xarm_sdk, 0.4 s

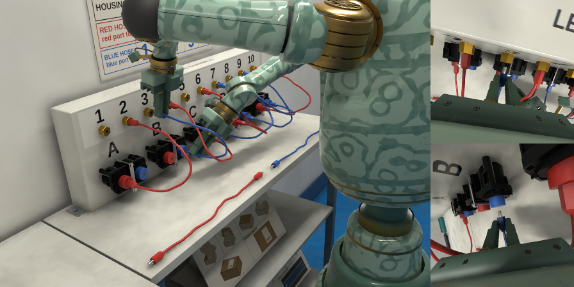R 488 125 80, 36 60 -72, 0 -76 -64, 15. L 545 184 210, 21 -1 -98, -1 -100 1, 13. Base. Camera -204 913 554, 57 -72 -40, -80 -60 -6
right.set_servo_cartesian([487.6, 124.7, 80.4, -138.0, -15.7, -13.9])
right.set_gripper_position(119)
left.set_servo_cartesian([544.8, 184.2, 209.6, 179.6, -11.9, -0.3])
left.set_gripper_position(104)
base.move(0.0, 0.0, 0.0)

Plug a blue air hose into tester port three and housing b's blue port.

right.set_servo_cartesian([500.8, 124.6, 80.2, -138.0, -15.7, -13.9])
right.set_gripper_position(3)
left.set_servo_cartesian([557.9, 185.6, 210.4, 179.5, -10.8, -0.3])
left.set_gripper_position(3)
base.move(0.1, -0.1, 0.0)
